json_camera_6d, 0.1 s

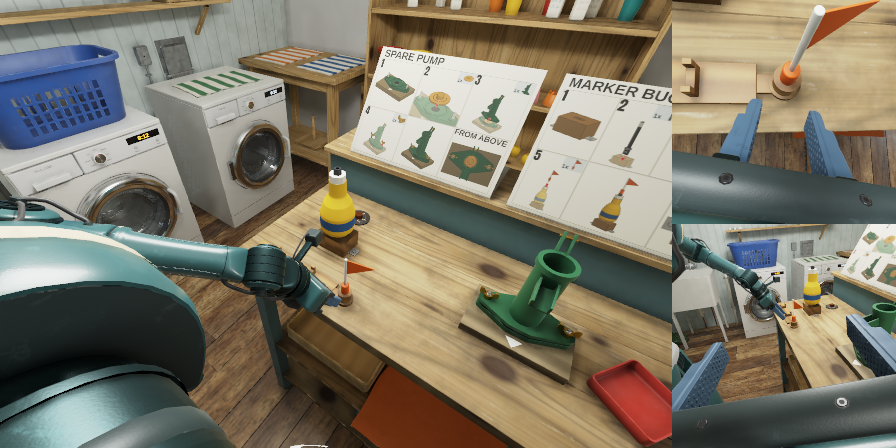R 369 241 157, -63 -44 64, 76 -53 38, 110. L -19 145 654, 44 37 82, 66 48 -57, 41. Base. Head 36 40. Camera 600, 0 -77 -64
{"right": {"position": [0.369, 0.241, 0.157], "rotation": [-0.168, -0.725, -0.668, 0.758, -0.528, 0.382], "gripper": 0.110}, "left": {"position": [-0.019, 0.145, 0.654], "rotation": [0.607, -0.794, 0.030, 0.661, 0.485, -0.572], "gripper": 0.041}, "base": [0.000, 0.000, 0.000], "head": [0.628, 0.698]}

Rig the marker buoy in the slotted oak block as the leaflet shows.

{"right": {"position": [0.369, 0.241, 0.157], "rotation": [-0.168, -0.725, -0.668, 0.759, -0.527, 0.383], "gripper": 0.110}, "left": {"position": [-0.008, 0.144, 0.665], "rotation": [0.607, -0.794, 0.030, 0.661, 0.484, -0.573], "gripper": 0.034}, "base": [0.000, 0.000, 0.000], "head": [0.627, 0.698]}
